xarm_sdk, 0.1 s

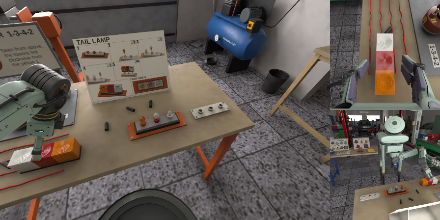R 573 294 902, 0 52 -85, 100 -1 -1, 82. Base. Camera 232 -22 1315, 66 -19 -73, -28 -96 0
arm.set_servo_cartesian([573.4, 293.6, 902.1, -179.6, -31.6, 89.5])
arm.set_gripper_position(582)
base.move(0.0, 0.0, 0.0)

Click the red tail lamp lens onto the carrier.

arm.set_servo_cartesian([572.9, 299.0, 880.1, -180.2, -31.4, 89.8])
base.move(-0.1, 0.1, 0.0)
